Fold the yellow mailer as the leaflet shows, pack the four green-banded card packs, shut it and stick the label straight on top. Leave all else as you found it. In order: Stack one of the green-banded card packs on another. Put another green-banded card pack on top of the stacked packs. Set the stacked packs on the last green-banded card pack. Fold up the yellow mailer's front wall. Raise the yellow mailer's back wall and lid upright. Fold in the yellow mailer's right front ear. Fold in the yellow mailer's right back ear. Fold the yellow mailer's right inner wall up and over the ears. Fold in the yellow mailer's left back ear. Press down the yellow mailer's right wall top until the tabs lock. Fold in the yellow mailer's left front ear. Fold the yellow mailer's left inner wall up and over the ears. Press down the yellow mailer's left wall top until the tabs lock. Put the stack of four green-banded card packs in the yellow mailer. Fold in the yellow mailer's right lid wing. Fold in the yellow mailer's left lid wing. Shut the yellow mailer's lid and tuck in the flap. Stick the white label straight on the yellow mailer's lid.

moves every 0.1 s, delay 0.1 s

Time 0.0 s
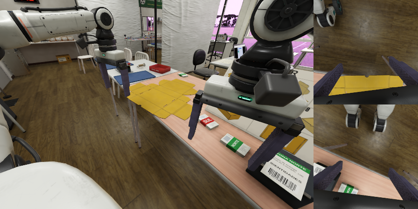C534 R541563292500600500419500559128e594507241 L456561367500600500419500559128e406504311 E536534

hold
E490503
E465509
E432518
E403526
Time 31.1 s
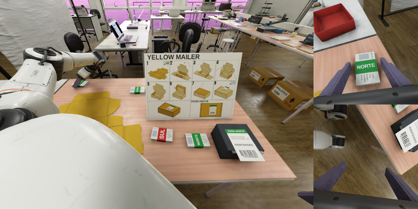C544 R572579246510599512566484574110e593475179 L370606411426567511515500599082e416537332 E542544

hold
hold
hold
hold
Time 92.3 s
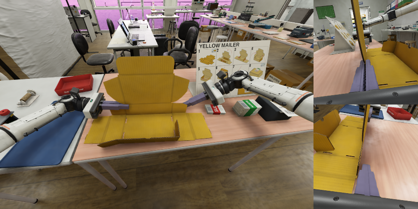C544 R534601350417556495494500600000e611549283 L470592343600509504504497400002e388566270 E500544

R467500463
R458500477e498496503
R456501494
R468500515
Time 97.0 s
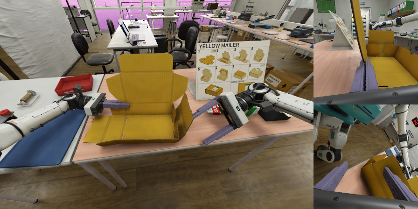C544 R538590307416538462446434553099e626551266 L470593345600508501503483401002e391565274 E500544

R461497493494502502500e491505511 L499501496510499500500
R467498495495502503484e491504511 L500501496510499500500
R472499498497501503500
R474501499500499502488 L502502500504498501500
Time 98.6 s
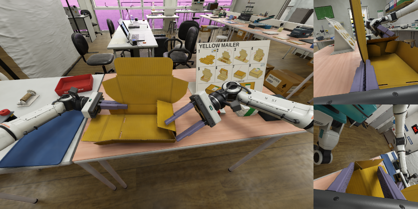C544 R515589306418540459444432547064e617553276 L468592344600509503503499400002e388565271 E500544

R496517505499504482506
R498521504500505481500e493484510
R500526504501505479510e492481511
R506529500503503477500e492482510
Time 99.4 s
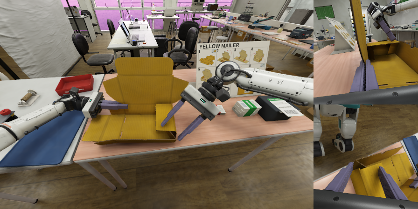C544 R515591308441575470422457545070e615537282 L469593344600509503504498400002e389566272 E500544

R500502501497500502503 L500502503500500500500
hold
R499505497
R498506499 L498502500
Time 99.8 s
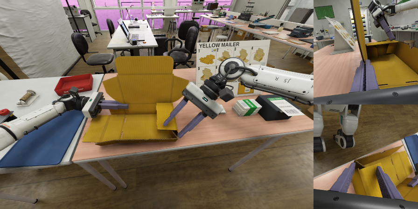C544 R515589308440575472422454543058e615537280 L468592344600509503503498400002e388565271 E500544

hold
hold
hold
hold
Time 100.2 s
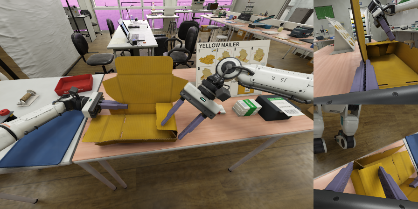C544 R515590308442577472421457544070e614536282 L468592344600509503503497400002e388566271 E500544

R502499500500500499460 L501503500500499500500
R503494500499500500529 L504503499
R506495499497500505500e507501494 L504504498
R510500498494501511500
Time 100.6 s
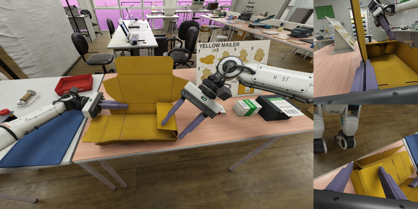C544 R516588308442576472421457544070e615536281 L469592344600509503503497400002e388566271 E500544

R512503497492502514500
R511503498492502516500
R510503498493501516500
R510504497493501515500
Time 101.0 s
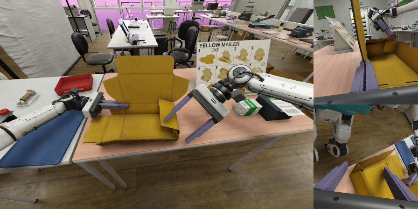C544 R520588306427560466433446551099e620542275 L469592344600509504504497400002e388565270 E500544

R510503497492502515500
R510503497493502514500
R507503498496501508500 L500504500
hold
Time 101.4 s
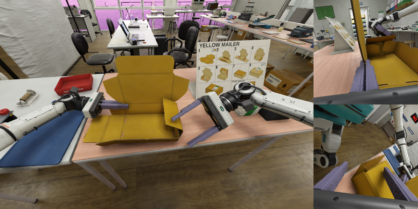C544 R524588305415537463447438558099e624550269 L469592344600509503504497400002e388565270 E500544

hold
hold
R497500499499505500500 L500503500
R495500498498511500497 L500502500
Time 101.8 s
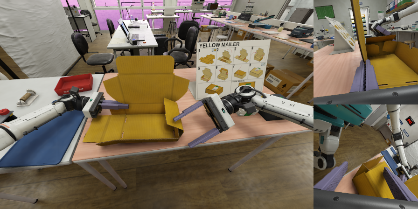C544 R525589305414535463449438559099e624551269 L469592344600509503504497400002e388565270 E500544

R496500498499512500500
R496501499500510501496
R496501499500510501500
R496501499500510501496e509495484
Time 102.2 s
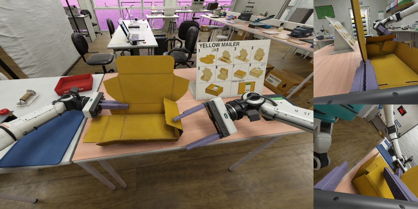C544 R522589304409534477460438567096e629551261 L469592343600509503504497400002e388565270 E500544

R494500499500513502500e509494482
R493500500501515502496
R495500501502513501500
R496500502502510501497
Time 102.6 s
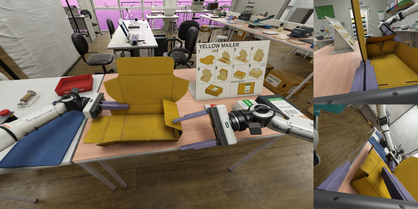C544 R520589304405531496476436573088e633550253 L469593343600509503504497400002e388566270 E500544

R496500502501509501500
R496501502502509501488
R497501504507507501500
R498500506512505501495
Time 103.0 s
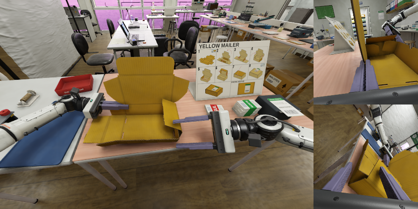C544 R518589304405529512488433574074e635549247 L469593343600509503504497400002e388566270 E500544

R498500506512502500500
R499501505511500500495
R499501504511499501500
R500501504510499500497
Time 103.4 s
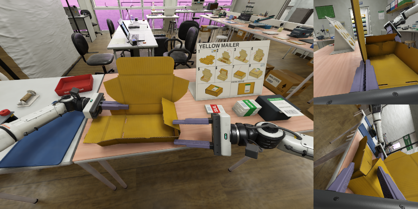C544 R518589306405526520492421561064e636551245 L469593344600509504504497400002e388566270 E500544

R500501503506500500500
hold
R500501501500500500500
hold
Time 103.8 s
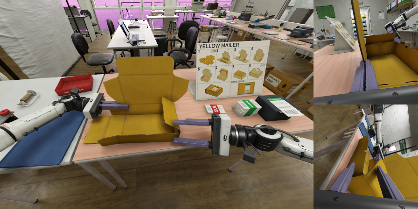C544 R518589307405523522492416553061e635553244 L469593344600509504504497400002e388566270 E500544

R499500501500499499500
R498500500500494498503
R497501500500489497500
R496501500500486497500
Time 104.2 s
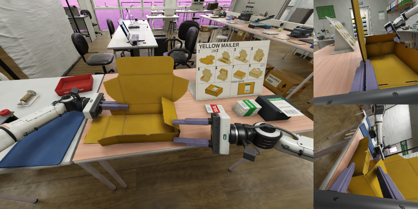C544 R518589307405524518489416552061e635553246 L469593344600509504504497400002e388566270 E500544

R496501500499486497504
R495501500498486496500
R495501500496486496500e487499528
R496501500495486496500
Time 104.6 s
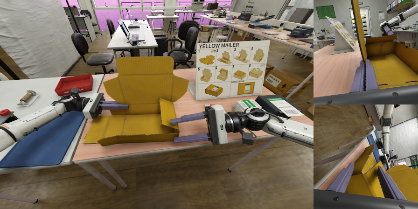C544 R516590307404529498474417550065e631554255 L469593344600509504504497400002e388566270 E500544

R496501501496486496504
R496502500495488495500
R496502499494489494500
R495501499494490494500
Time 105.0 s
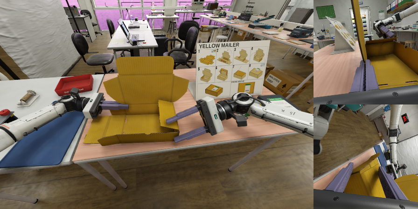C544 R515590307409534476458423549069e624553267 L469593344600509504504497400002e388566270 E500544

R495502500495492493492
R496506500496496489500
R496510500497500485487
R497513500497502483500
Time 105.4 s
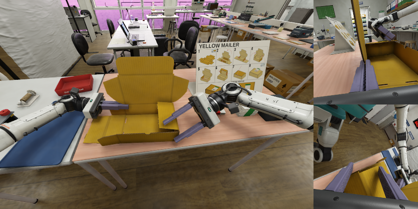C544 R514591307418542463444433549069e618551276 L469593344600509504504497400002e388566270 E500544

R498512500497503484500
R499509501498502489500
hold
hold
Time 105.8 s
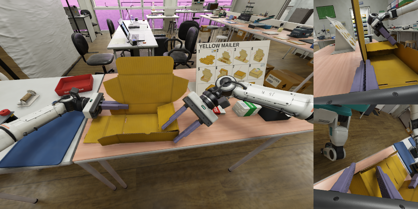C544 R513595307428558463432449553057e615546280 L469593344600509504505497400002e388566270 E500544

hold
hold
R501505501501500492505
R503508501502501484509e492480510
R507508499503501482500e494476508
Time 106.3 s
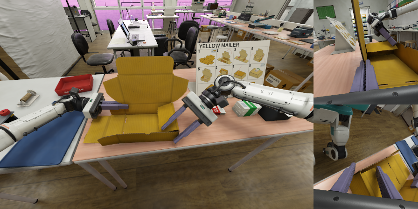C544 R513596307431562463430453553057e614545281 L469593344600509504505497400002e388566270 E500544

R511508498505500482507
R514507500507499482500
R514506505508499483500
R507506517509497485500
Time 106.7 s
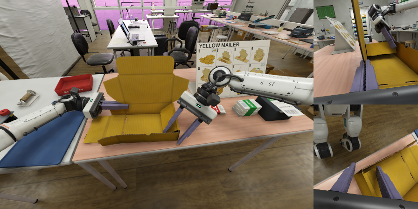C544 R517599306450581469419469550057e611535284 L469592344600509504504497400002e388566270 E500544

R500505528511495486491
R496505531512492488500
R494505529512490490490
R494506524512489492500 L504501495499503500500
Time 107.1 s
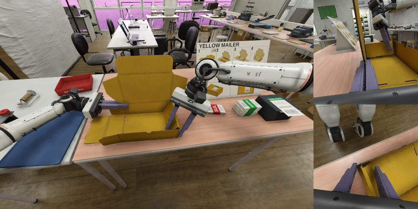C544 R519601315471593478410481540049e602529290 L468592345599509507507498400003e387566269 E500544

R492506520512488494500e479490509
R493507516512487494500
R495508511511487494460
R499506506508489495500
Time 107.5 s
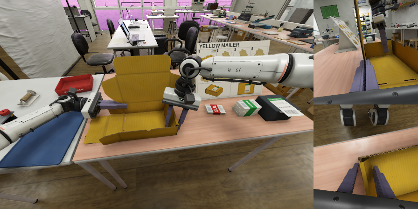C544 R519604323489599489402491519040e592524295 L467593345599510509509499400003e386565269 E500544

R500506505507492496500
R499505505506493497500
R500505504506494498500
R501505504504497499500
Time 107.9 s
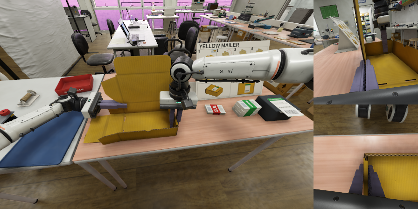C544 R521605324501600497400501501011e588522296 L467593346599510509509499400002e387565269 E500544

L509501492
hold
hold
R500505504503504499510
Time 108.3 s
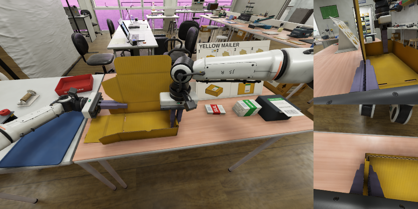C544 R522605324501600498400501495010e588522296 L467593346599510509509499400002e387565269 E500544

R500505504503504499507
hold
hold
hold
R499500500501501499497
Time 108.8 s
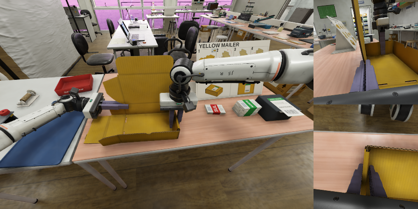C544 R521606324502600500400502498017e588522296 L469593344599510506506497400002e387566269 E500544

R498500500 L500501497
hold
R499500502 L500501498
R499500503
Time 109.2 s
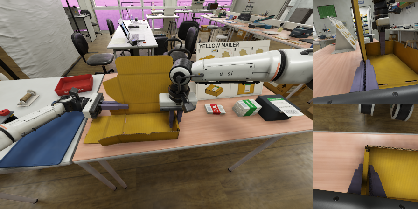C544 R521606324502600500400502498015e587522296 L469593344599509506506497400002e387566269 E500544

R499501504500501500492
R500501502500501500492 L502501498
R500501502500501499495
R500500502500501499495 L504501497
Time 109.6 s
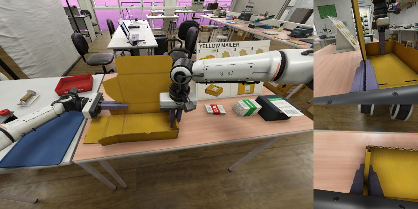C544 R522606325501600500400501498010e588522296 L468593344599510506506497400002e387565269 E500544

R499500501500501499495
R499500501
hold
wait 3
L504501497500502500517
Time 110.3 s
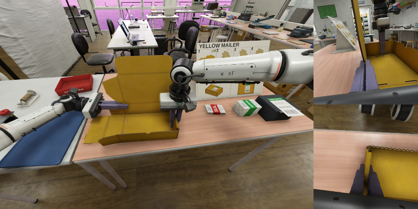C544 R521606325501600500400501496009e588522296 L468593344599509506506497400002e387566270 E500544

hold
hold
hold
hold
hold
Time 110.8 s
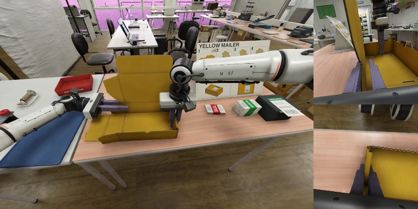C544 R521606325501600501400501497009e588522296 L469593344599510505505497400020e388566270 E500544

L492500499500501502500
L477502501500501506500
L464503503501501510500
L461503503501501511500
